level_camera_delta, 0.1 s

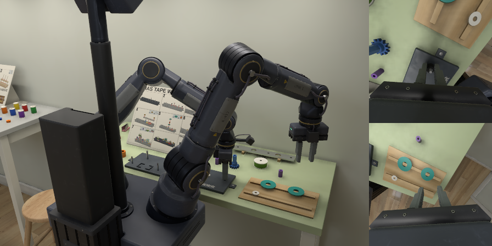R 392 510 947, 0 100 0, 100 0 2, 33. L 139 627 1043, 0 100 0, -15 0 -99, 17. Base. Camera 663, -1 37 93, 100 2 0

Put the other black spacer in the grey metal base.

R500500500500500500500 L500508500500500500494 B500500500
